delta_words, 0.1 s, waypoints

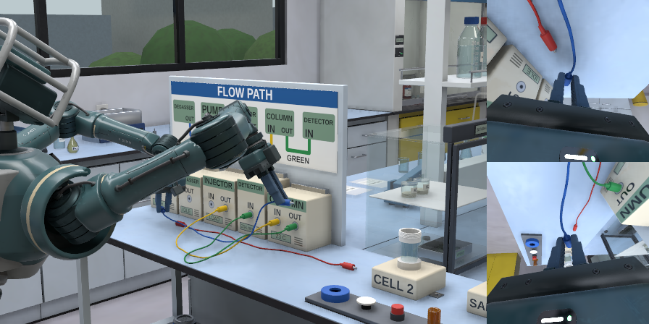R 78 361 1507, 48 87 -13, 35 -5 94, 14. L -232 471 1875, -13 87 47, -96 0 -27, 14. Base. Camera 521, 0 18 98, 100 1 0

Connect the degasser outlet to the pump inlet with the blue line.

R left 54 up 3 away 61 tipaway 1 ccw 10 close 14 L left 13 up 3 away 26 cw 10 close 14 B500500500
